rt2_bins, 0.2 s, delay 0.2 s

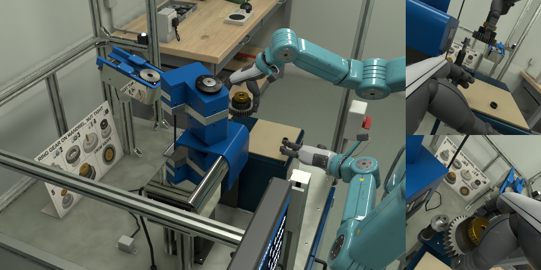R 591 -45 378, -1 0 -100, 98 19 -1, 68, tips 15 5 125, 21 89 125, 4 88 126. L 409 -98 278, 60 -70 -38, -78 -61 -11, 90, tips 16 6 124, 21 -100 126, 4 -99 126. Base. Camera 46 883 1030, 48 -66 -58, -81 -59 0

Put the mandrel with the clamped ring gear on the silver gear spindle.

0 130 140 127 128 128 135 114 128 128 128 128 128 128 128 128 128 128 128 128 128 128 128 15 128 128 128 128 128 128 128 128 128 128 128 128
